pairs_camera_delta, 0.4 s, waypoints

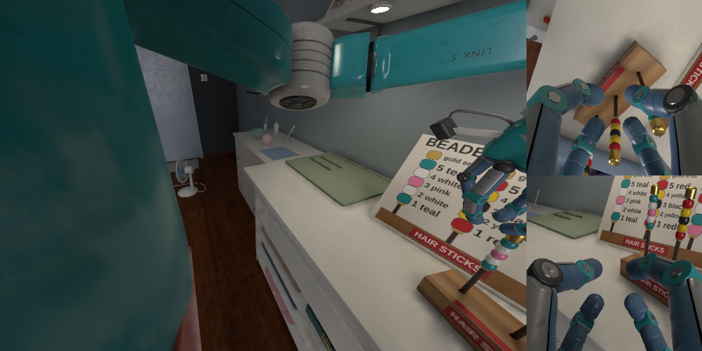R 220 224 139, 44 -42 80, 64 76 5, 30, tips 0 -22 123, 22 0 123, 0 21 123, -22 0 123. L 315 55 243, 0 88 47, -11 -47 88, 27, tips 0 20 123, 20 0 123, 0 -20 123, -19 0 123. Base. Head 58 28. Camera 404, 0 -88 -47

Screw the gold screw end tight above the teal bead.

R: position x=+1 y=+1 z=+0 grip=-1 thumb thumb_x=+0 thumb_y=+0 thumb_z=+0 index index_x=+0 index_y=+0 index_z=+0 middle middle_x=+0 middle_y=+0 middle_z=+0 ring ring_x=+0 ring_y=+0 ring_z=+0 | L: position x=+1 y=+1 z=+0 grip=-1 index index_x=+0 index_y=+0 index_z=+0 middle middle_x=+0 middle_y=+0 middle_z=+0 ring ring_x=+1 ring_y=+0 ring_z=-1 | base forward=+15 left=+0 turn_left=+0.7
